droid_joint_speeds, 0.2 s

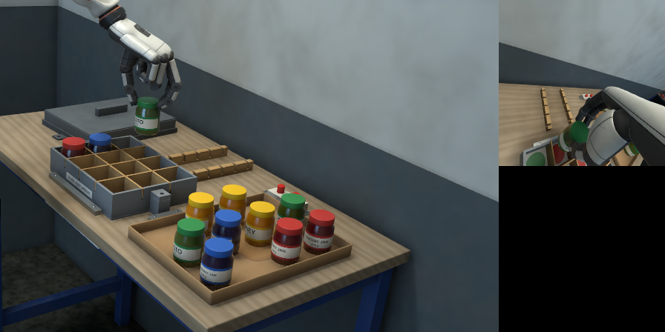R joints -25 5 101 -59 68 58, 621 141 188, 3 -2 -100, 83 -56 4, 43, tips 21 33 176, 34 97 177, 9 98 178, -14 60 79, -31 59 72. Torso joints 401. Base. Camera 9 -1335 690, 49 79 -38, 87 -48 12

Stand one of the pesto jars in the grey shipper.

[-0.40, 0.01, 0.11, -0.17, 0.19, 0.37, 0.79, 0.000, 0.000, 0.000, 0.000, 0.000, 0.000, 0.000, 0.000, 0.000, 0.000, 0.000, 0.000, 0.000, 0.000, 0.000, 0.000, 0.000, 0.000, 0.00]
